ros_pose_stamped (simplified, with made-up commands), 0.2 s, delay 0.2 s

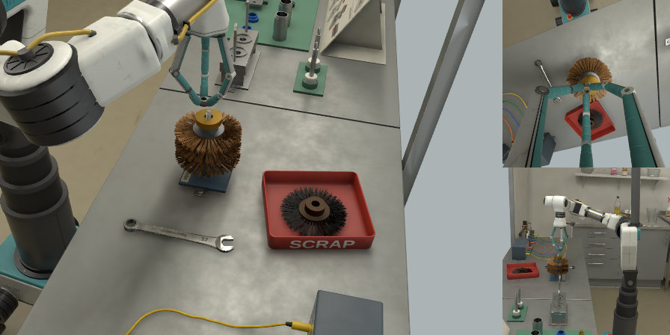R 458 15 198, -1 0 -100, 65 76 0, 12, tips 0 -12 199, 11 7 199, -11 6 199. Base. Camera 764 -742 767, -19 72 -67, 95 32 7
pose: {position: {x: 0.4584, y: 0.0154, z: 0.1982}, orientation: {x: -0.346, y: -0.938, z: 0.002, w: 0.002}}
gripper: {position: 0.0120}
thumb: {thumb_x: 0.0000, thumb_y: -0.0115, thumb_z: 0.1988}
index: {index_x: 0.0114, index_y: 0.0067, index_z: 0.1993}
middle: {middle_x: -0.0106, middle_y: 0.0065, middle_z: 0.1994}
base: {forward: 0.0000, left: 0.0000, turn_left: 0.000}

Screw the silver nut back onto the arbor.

pose: {position: {x: 0.4661, y: 0.0230, z: 0.1871}, orientation: {x: -0.326, y: -0.946, z: -0.003, w: -0.002}}
gripper: {position: 0.0000}
thumb: {thumb_x: 0.0000, thumb_y: -0.0015, thumb_z: 0.1953}
index: {index_x: -0.0025, index_y: -0.0012, index_z: 0.1935}
middle: {middle_x: 0.0033, middle_y: -0.0019, middle_z: 0.1936}
base: {forward: 0.0001, left: 0.0000, turn_left: 0.000}
